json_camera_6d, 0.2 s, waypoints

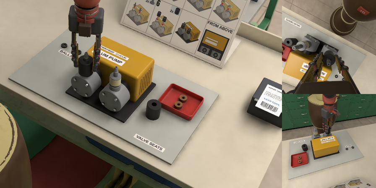R -162 -97 1364, -10 70 71, -100 -8 -5, 42. Camera 1880, 9 -69 -72
{"arm": {"position": [-0.162, -0.097, 1.364], "rotation": [-0.019, 0.712, -0.702, -0.995, -0.081, -0.055], "gripper": 0.042}}

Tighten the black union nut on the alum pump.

{"arm": {"position": [-0.161, -0.098, 1.364], "rotation": [-0.242, 0.677, -0.695, -0.966, -0.233, 0.109], "gripper": 0.033}}
